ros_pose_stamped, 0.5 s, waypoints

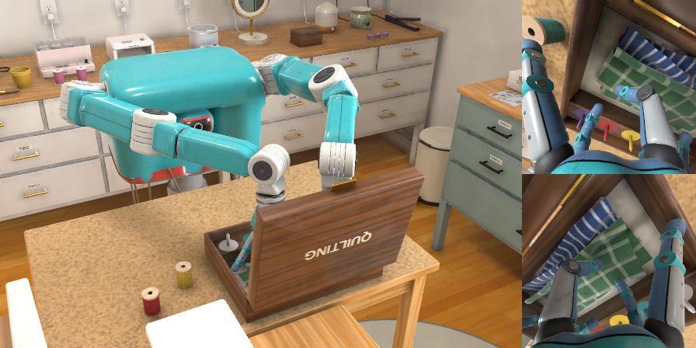R 597 26 64, 14 -2 -99, -98 -13 -14, 29, tips 0 -21 123, 89 0 114, 0 21 123, -96 0 109. L 582 182 76, -16 12 -98, 94 -29 -19, 28, tips 0 21 123, 96 0 109, 0 -21 124, -96 0 109. Base. Camera 1425 -346 794, -80 33 -50, 39 92 0
right_pose: {position: {x: 0.5974, y: 0.0265, z: 0.0640}, orientation: {x: -0.748, y: 0.660, z: -0.058, w: 0.041}}
right_gripper: {position: 0.0289}
right_thumb: {thumb_x: 0.0000, thumb_y: -0.0212, thumb_z: 0.1228}
right_index: {index_x: 0.0893, index_y: 0.0000, index_z: 0.1144}
right_middle: {middle_x: 0.0000, middle_y: 0.0211, middle_z: 0.1234}
right_ring: {ring_x: -0.0957, ring_y: 0.0000, ring_z: 0.1091}
left_pose: {position: {x: 0.5818, y: 0.1819, z: 0.0758}, orientation: {x: -0.801, y: -0.590, z: 0.029, w: 0.099}}
left_gripper: {position: 0.0280}
left_thumb: {thumb_x: 0.0000, thumb_y: 0.0207, thumb_z: 0.1230}
left_index: {index_x: 0.0960, index_y: 0.0000, index_z: 0.1085}
left_middle: {middle_x: 0.0000, middle_y: -0.0207, middle_z: 0.1235}
left_ring: {ring_x: -0.0960, ring_y: 0.0000, ring_z: 0.1088}
base: {forward: 0.0000, left: 0.0000, turn_left: 0.000}

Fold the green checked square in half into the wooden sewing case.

right_pose: {position: {x: 0.5996, y: 0.0221, z: 0.0655}, orientation: {x: -0.748, y: 0.659, z: -0.079, w: 0.036}}
right_gripper: {position: 0.0291}
right_thumb: {thumb_x: 0.0000, thumb_y: -0.0210, thumb_z: 0.1227}
right_index: {index_x: 0.0996, index_y: 0.0000, index_z: 0.1042}
right_middle: {middle_x: 0.0000, middle_y: 0.0210, middle_z: 0.1234}
right_ring: {ring_x: -0.0961, ring_y: 0.0000, ring_z: 0.1088}
left_pose: {position: {x: 0.5847, y: 0.1815, z: 0.0763}, orientation: {x: -0.802, y: -0.591, z: 0.018, w: 0.088}}
left_gripper: {position: 0.0279}
left_thumb: {thumb_x: 0.0000, thumb_y: 0.0205, thumb_z: 0.1230}
left_index: {index_x: 0.0960, index_y: 0.0000, index_z: 0.1088}
left_middle: {middle_x: 0.0000, middle_y: -0.0206, middle_z: 0.1235}
left_ring: {ring_x: -0.0963, ring_y: 0.0000, ring_z: 0.1087}
